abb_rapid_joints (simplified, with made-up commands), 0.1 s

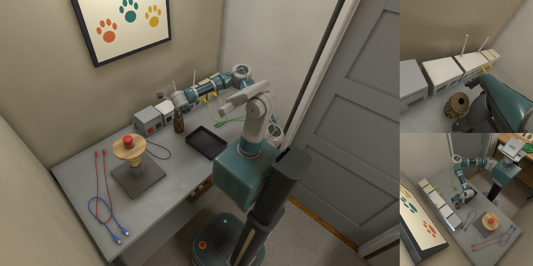R joints 107 32 -106 108 -111 99 -43, 558 -104 129, 15 10 -98, 49 -87 -1, 89, tips 15 -5 125, 24 97 127, 6 99 125, -10 40 66, -22 39 60. Torso joints 612. Base. Camera -170 475 961, 48 -49 -73, -70 -71 2
MoveAbsJ [106.7,32.5,-105.6,107.8,-111.3,98.9,-43.2], v10, fine, tool0;
g_MoveTo 88.7;
Set_thumb [15.1,-5.4,124.5];
Set_index [23.6,97.1,126.9];
Set_middle [6.2,99.3,124.9];
Set_ring [-10.0,40.1,66.0];
Set_little [-21.5,39.2,59.9];
Set_torso [612.3];
Set_base [0.0,0.0,0.0];

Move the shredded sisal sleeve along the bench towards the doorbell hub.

MoveAbsJ [106.3,32.5,-105.8,107.5,-111.6,98.5,-43.3], v20, fine, tool0;
g_MoveTo 89.1;
Set_thumb [15.3,-5.7,124.5];
Set_index [23.5,101.4,125.0];
Set_ring [-10.0,40.1,66.1];
Set_little [-20.9,39.4,59.2];
Set_base [0.1,0.0,0.0];
